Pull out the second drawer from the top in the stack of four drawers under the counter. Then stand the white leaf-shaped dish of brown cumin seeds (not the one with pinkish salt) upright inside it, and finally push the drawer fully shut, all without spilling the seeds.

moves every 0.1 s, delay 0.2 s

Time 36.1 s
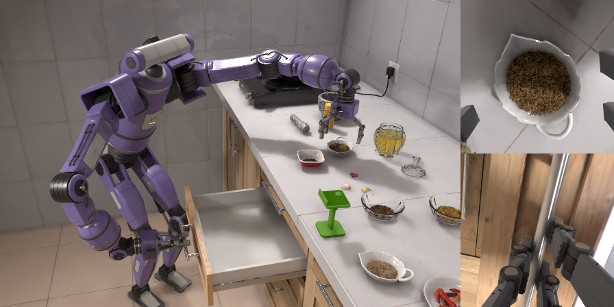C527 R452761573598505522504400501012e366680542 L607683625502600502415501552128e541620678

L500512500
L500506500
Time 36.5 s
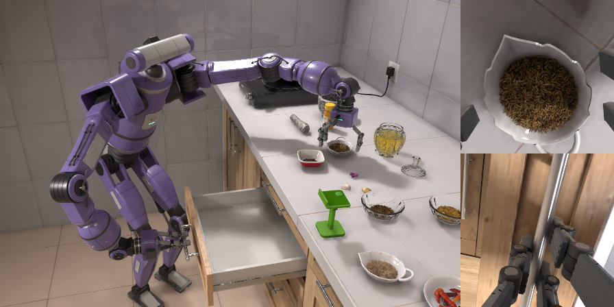C527 R452761573598505522504400501012e366680542 L608690625502600501415501552128e542622678

L500500500500500500460
L500500500500500500460
L500500499500500500460
hold
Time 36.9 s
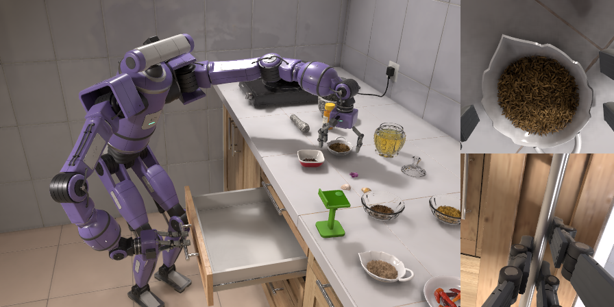C527 R452761573598505522504400501012e366681542 L608690625502600501415501552128e542622678

hold
L500500500500500500460
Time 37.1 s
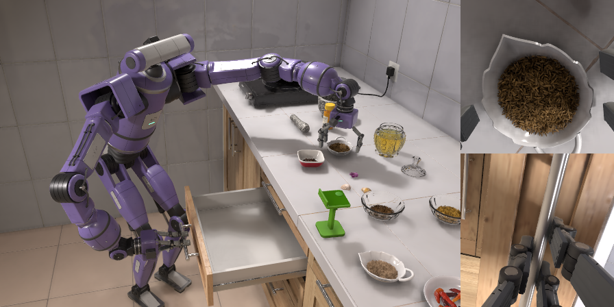C527 R452761573598505522504400501012e366681542 L608690625502600501415501552125e541623678

L500500500500500500466
hold
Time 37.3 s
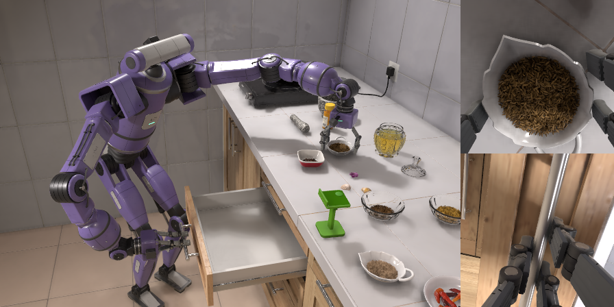C527 R452761573598505522504400501012e366680542 L608690625502600501415501552098e541623678

hold
hold
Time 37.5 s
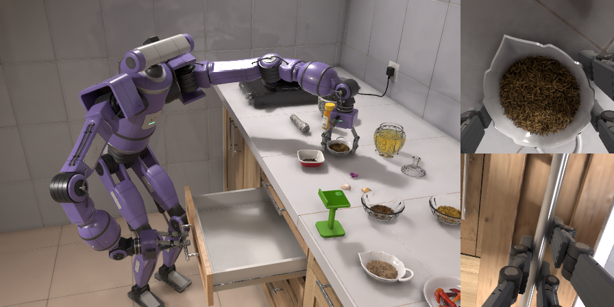C527 R452761573598505522504400501012e366680542 L608690625502600501415501552098e541623678

hold
hold
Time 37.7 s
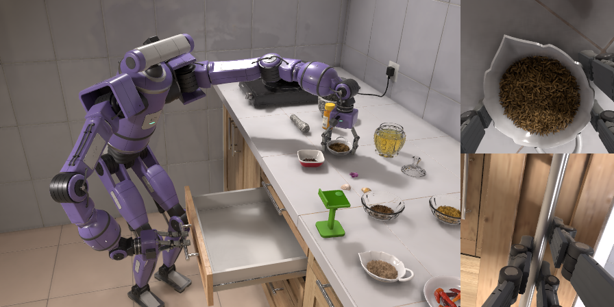C527 R452761573598505522504400501012e366680542 L608690625502600501415501552098e542622678

L499493499
L497485499
L490476496
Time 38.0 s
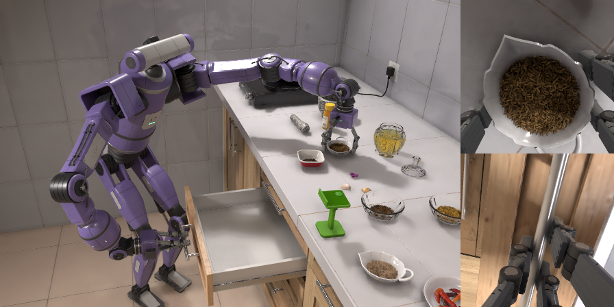C527 R452761573598505522504400501012e366680542 L608689625502600501415501552098e541622678

L482471492e497478507
L473469487
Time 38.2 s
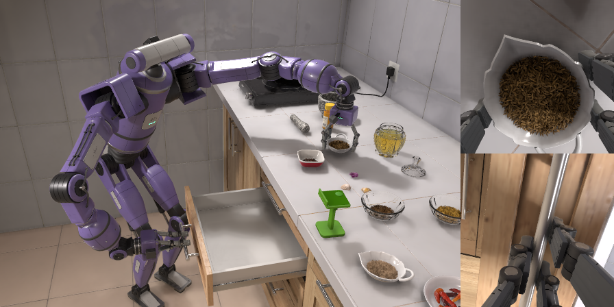C527 R452761573598505522504400501012e366680542 L606684625502600501415501552098e541619679

L463471483
L457476481
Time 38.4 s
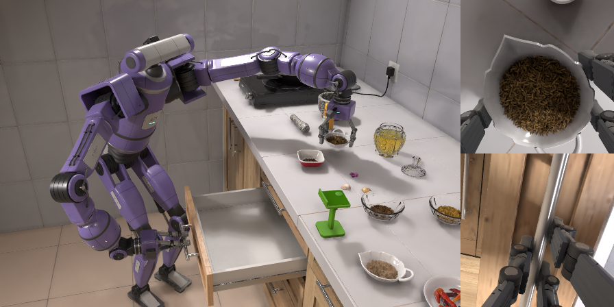C527 R452761573598505522504400501012e366680542 L600677622502600501415501552098e540613682

L454481480
L453486479
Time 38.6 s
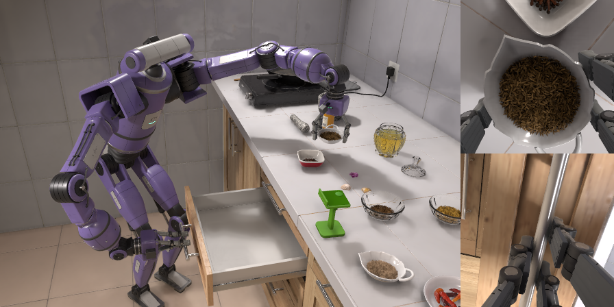C527 R452761573598505522504400501012e366680542 L591672618503600501415502552098e539609685

L452490478e495486501
L451494478
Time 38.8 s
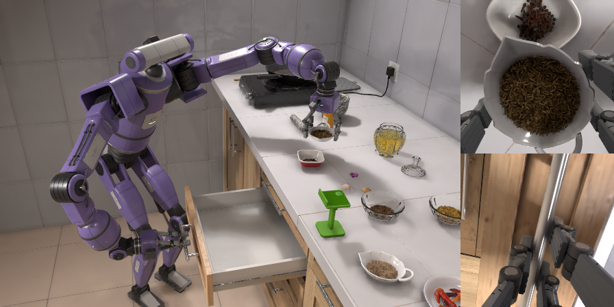C527 R452761573598505522504400501012e366680542 L580668613503600501415502552098e538606687

L450497478
L450500478
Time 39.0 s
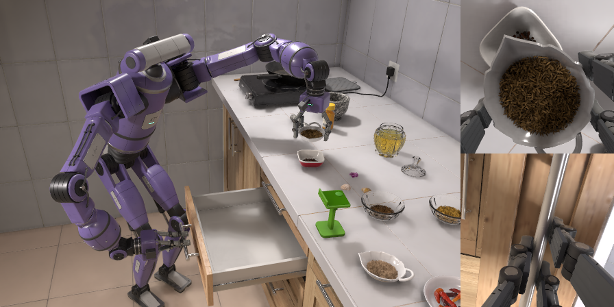C527 R452761573598505522504400501012e366680542 L570667609503600501415502552098e537603686

L450503478
L451507478e496494485
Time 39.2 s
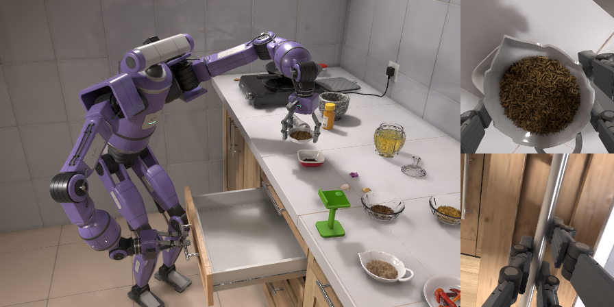C527 R452761573598505522504400501012e366680542 L559667604503600501415502552098e536601685

L452510479e495493483
L452514480
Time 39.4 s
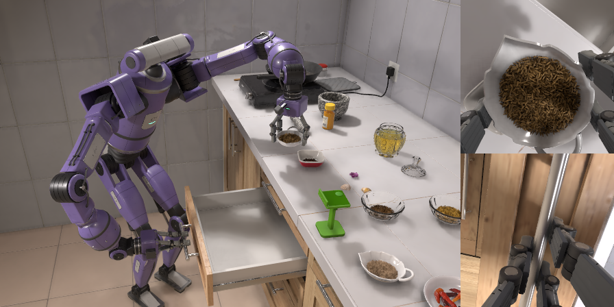C527 R452761573598505522505400501012e366680542 L548668600502600501415501552098e536600682

L453519481
L456524482
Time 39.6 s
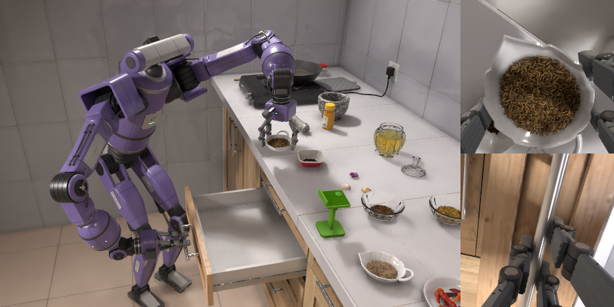C527 R452761573598505522505400501012e366680542 L537671595502600502415501552098e534599678

L458528483
L461532484e496507474
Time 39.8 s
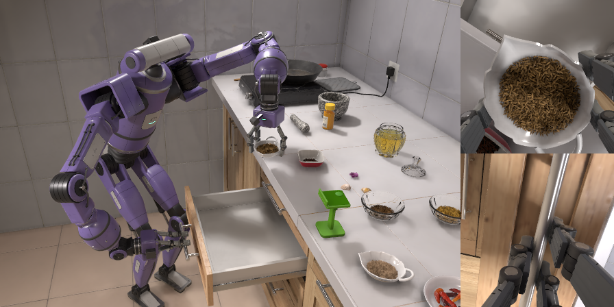C527 R452761573598505522505400501012e366680542 L527676592503600502415501552098e534600673

L464536485e495508473
L469541488e496513474
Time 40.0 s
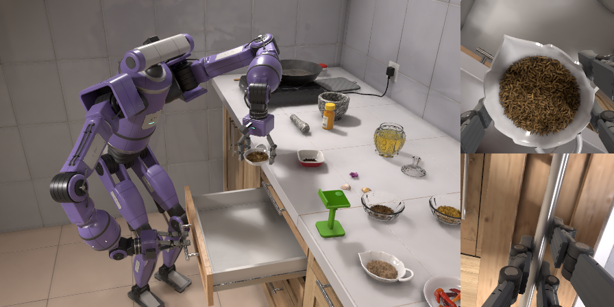C527 R452761573598505522505400501012e366680542 L518683588502600502415501552098e533602667

L473544490
L478547492
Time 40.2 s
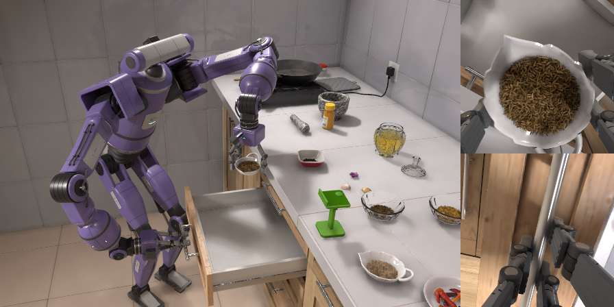C527 R452761573598505522504400501012e366680542 L511693585502600502415501552098e532604661

L482549493500501500500
L485551495
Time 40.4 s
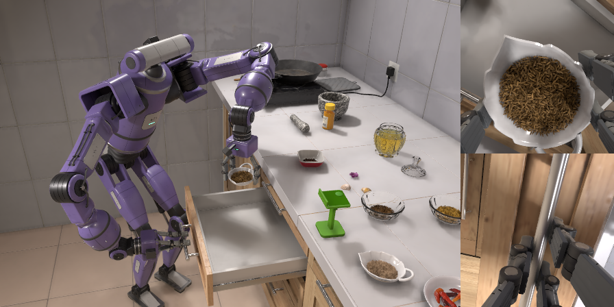C527 R452761573598505522504400501012e366680542 L506703584502600502415501552098e531609656

L489551496e497525481
L492552497
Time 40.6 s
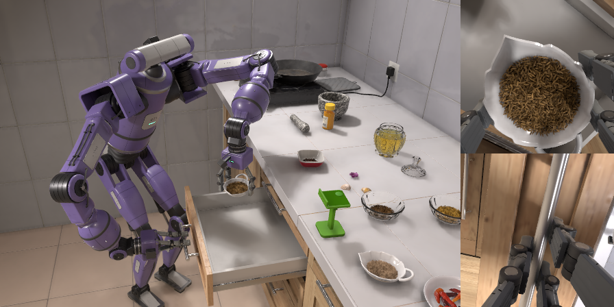C527 R452761573598505522504400501012e366680542 L502714582502600502415501553098e531615651

L494552498
L496554499
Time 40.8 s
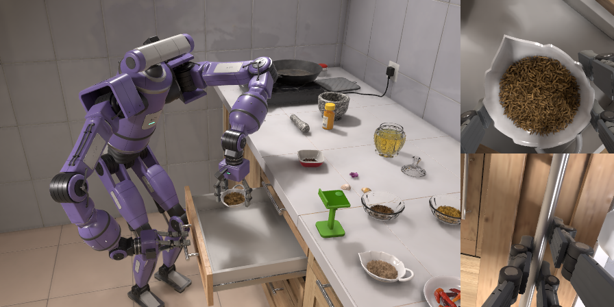C527 R452761573598505522504400501012e366680542 L500726582502600502415501553098e530621646

L498553499
L499550499e495532490
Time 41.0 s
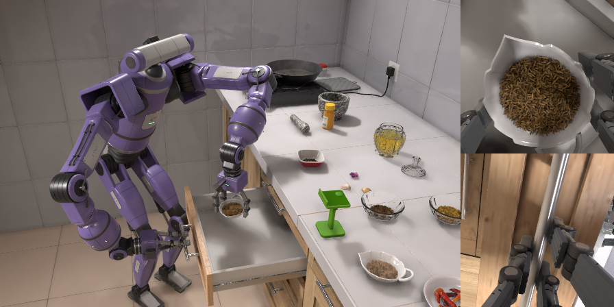C527 R452761573598505522504400501012e366680542 L499738581502600502415501553098e529629643

L500545499e494529491
L500537500e495524494
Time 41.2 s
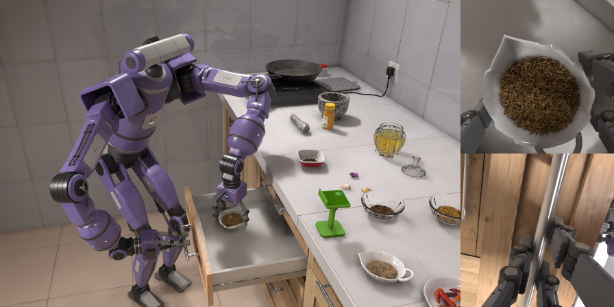C527 R452761573598505522505400501012e366680542 L499749581502600502415500553098e527637641

L500529501e496520496
L501520500e497514498
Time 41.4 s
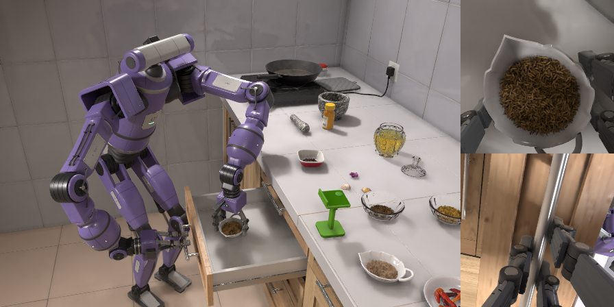C527 R452761573598505522505400501012e366680542 L499758581502600502415501553098e526643639

L501513500e498509499
L500507500e498504498
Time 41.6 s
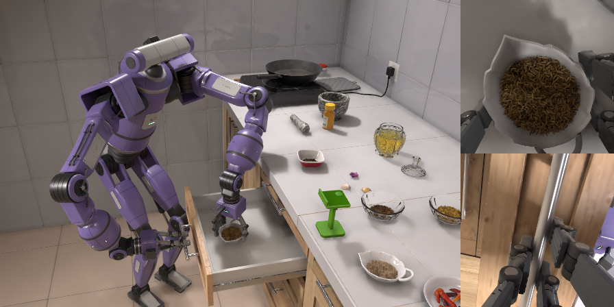C527 R452761573598505522505400501012e366680542 L499763581502600502415501553098e525647638

L500502500
hold
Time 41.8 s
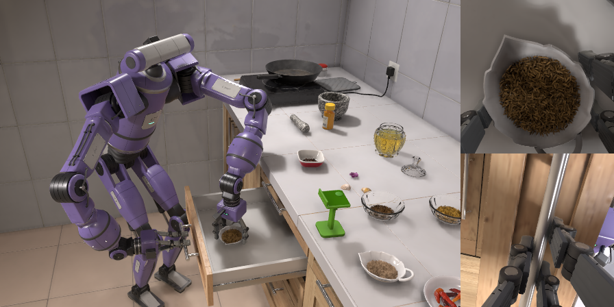C527 R452761573598505522505400501012e366680542 L499765581502600502415501553098e525648638

L500499500
hold
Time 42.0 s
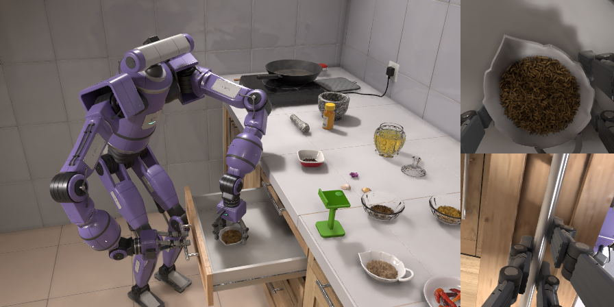C527 R452761573598505522505400501012e366680542 L499765581502600502415501553098e525647638

L500502500
L500504500
L500504500
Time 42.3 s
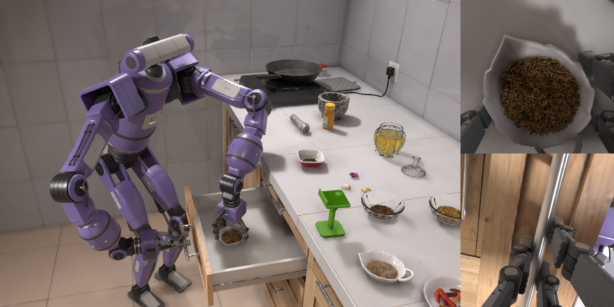C527 R452761573598505522505400501012e366680542 L499765581502600502415501553098e525648638

L500504500
L500505500
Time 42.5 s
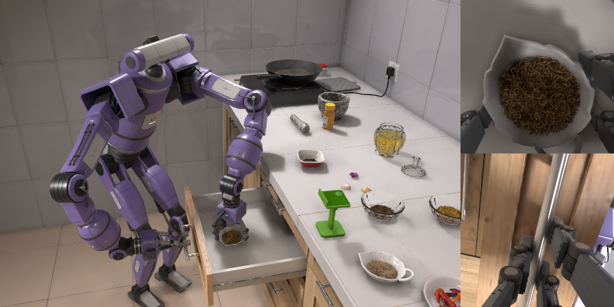C527 R452761573598505522505400501012e366680542 L499766581502600502415501553098e525648638

L500505500
R500500500500500500500 L500500500
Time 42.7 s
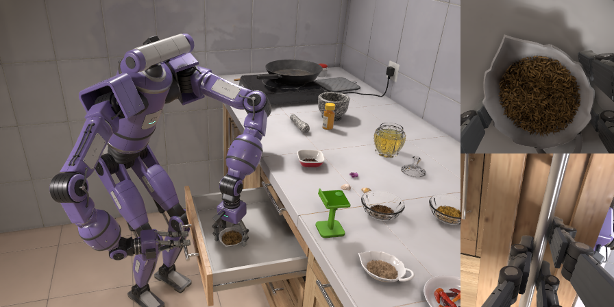C527 R452761573598505522505400501012e366680542 L499766581502600501415501553098e524649638

hold
hold
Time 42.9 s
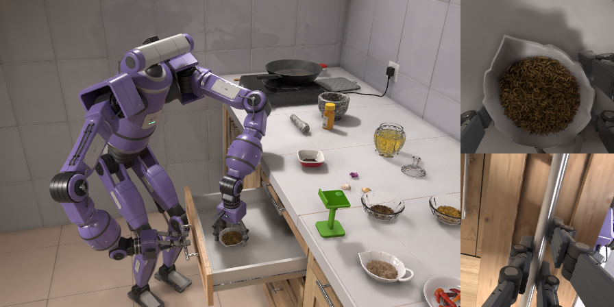C527 R452761573598505522505400501012e366680542 L499766581502600502415501553098e525649638

hold
hold
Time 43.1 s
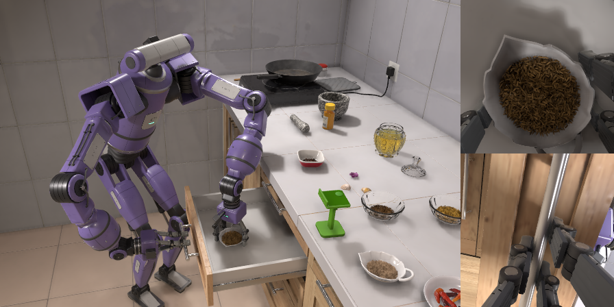C527 R452761573598505522505400501012e366680542 L499766581502600502415501553098e524649638

hold
L500500500500500500529
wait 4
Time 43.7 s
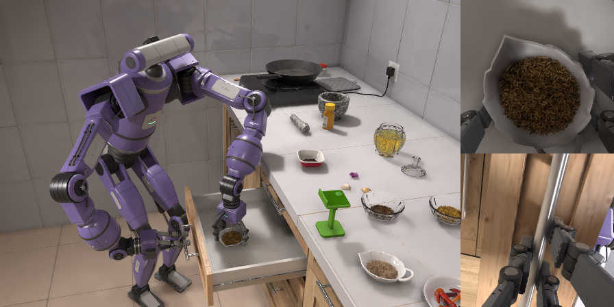C527 R452761573598505522505400501012e366680542 L499766581502600502415501553099e525649638

hold
L500499500
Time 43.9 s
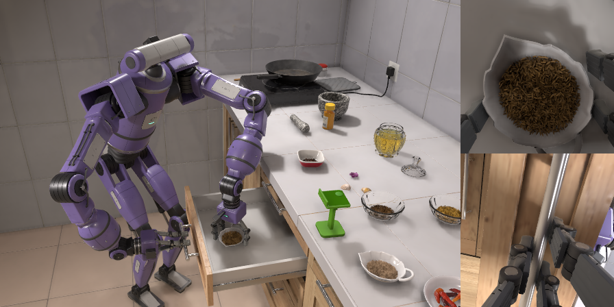C527 R452761573598505522505400501012e366680542 L499766581502600502415501553126e525649638

L500491500
L500480500
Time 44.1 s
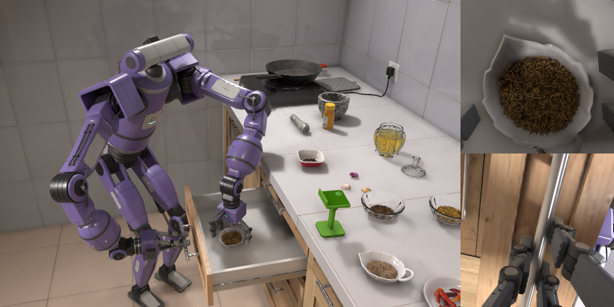C527 R452761573598505522505400501012e366680542 L499766581502600502415501553127e525649638

L499467500
L499457499
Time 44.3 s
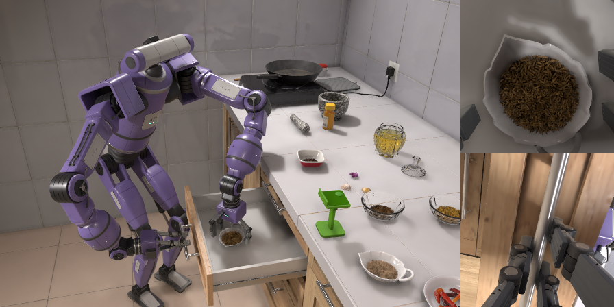C527 R452761573598505522505400501012e366680542 L499763581502600502415501553127e525646638

L500451499
L499450500e504464508
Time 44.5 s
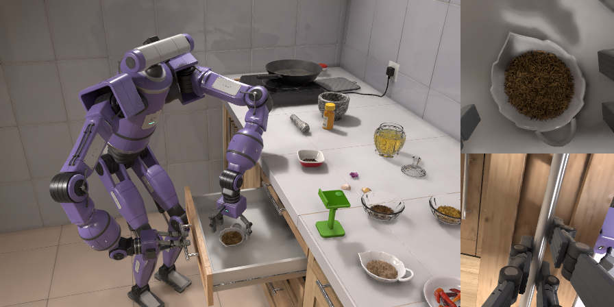C527 R452761573598505522505400501012e366680542 L499755581502600501415501553127e527639640

L499451500
L500456500
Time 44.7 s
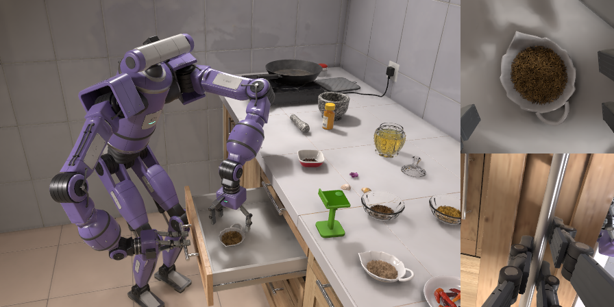C527 R452761573598505522505400501012e366680542 L498744581502600501415501553127e528631642

L500467500
L500479499
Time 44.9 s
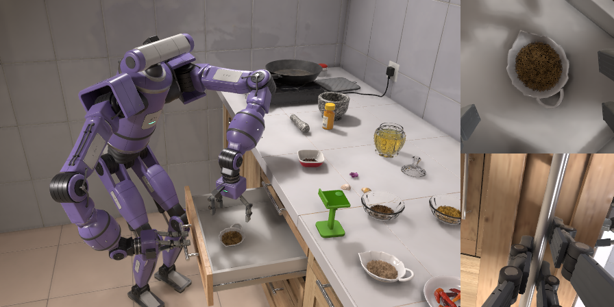C527 R452761573598505522505400501012e366680542 L498733581502600501415501553127e529625644

L500490499
hold
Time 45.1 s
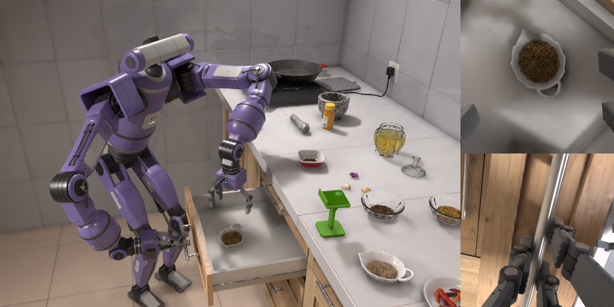C527 R452761573598505522505400501012e366680542 L498727581502600501415501553127e529622646

hold
hold
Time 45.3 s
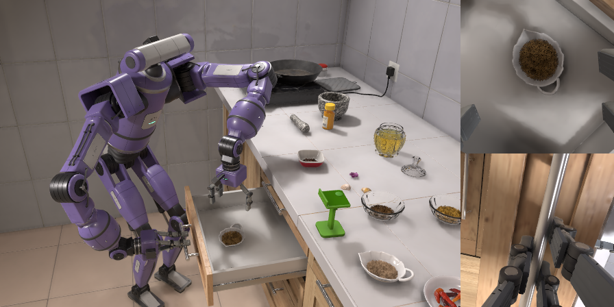C527 R452761573598505522505400501012e366680542 L498725581502600501415501553127e529621646

R507500501
R515500503
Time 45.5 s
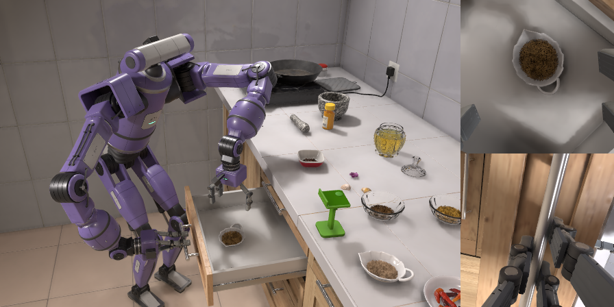C527 R452761573598505522505400501012e366680542 L498725581502600502415501553127e529621646

R526500505
R534500507
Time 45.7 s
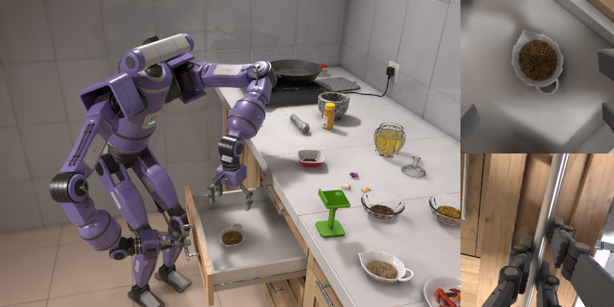C527 R454761573598505522505400501012e367681542 L498725581502600502415501553127e529622646

R543500509
R548500510
